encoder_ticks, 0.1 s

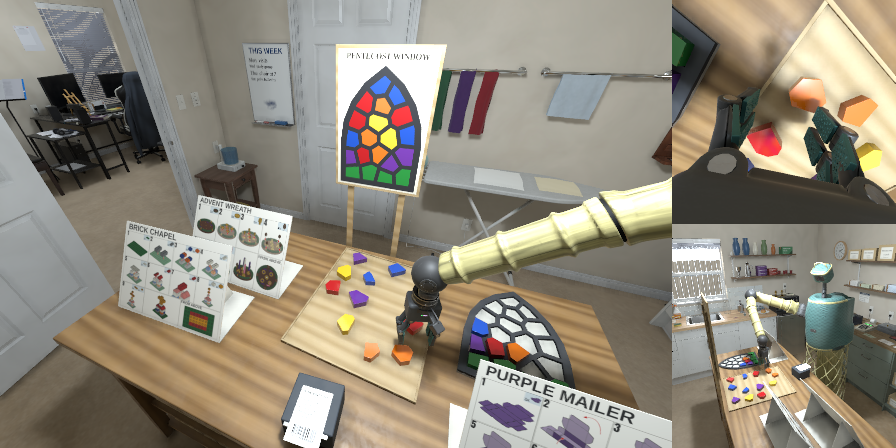R joints 120 41 34 121 -87 -50 -108, 613 -224 942, 0 -1 -100, 7 100 -1, 70. Torso joints 758. Base. Head 0 33. Camera 140 0 1626, 83 0 -55, 0 -100 0
3414,2515,2438,3424,1064,1482,814,70,758,0,0,2048,2046,2429

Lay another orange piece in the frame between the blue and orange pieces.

3388,2483,2456,3417,1056,1495,833,70,759,0,0,2048,2048,2429
